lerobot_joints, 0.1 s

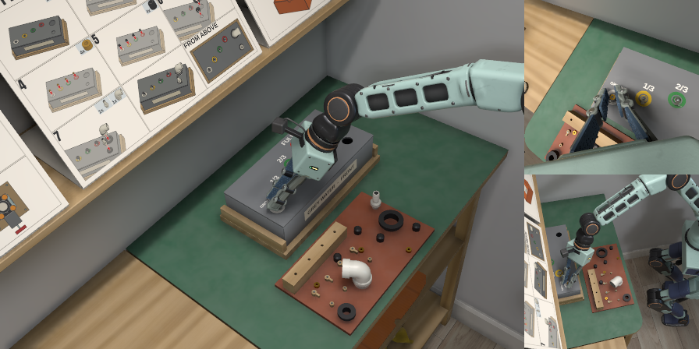R joints -4 35 27 85 6 38 -42, 613 337 923, 26 46 -85, 88 -48 1, 17. Torso joints 229. Base. Camera -160 704 1871, 64 -28 -71, -49 -87 -10
{"j1.pos": -4.0, "j2.pos": 35.0, "j3.pos": 26.9, "j4.pos": 84.5, "j5.pos": 6.2, "j6.pos": 37.5, "j7.pos": -42.5, "grip.pos": 12, "t1.pos": 228.9, "forward.pos": 0.0, "left.pos": 0.0, "turn_left.pos": 0.0}

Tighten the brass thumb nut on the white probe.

{"j1.pos": -6.1, "j2.pos": 33.6, "j3.pos": 24.6, "j4.pos": 86.2, "j5.pos": 6.1, "j6.pos": 35.3, "j7.pos": -37.7, "grip.pos": 1, "t1.pos": 228.9, "forward.pos": -0.1, "left.pos": 0.0, "turn_left.pos": 0.0}
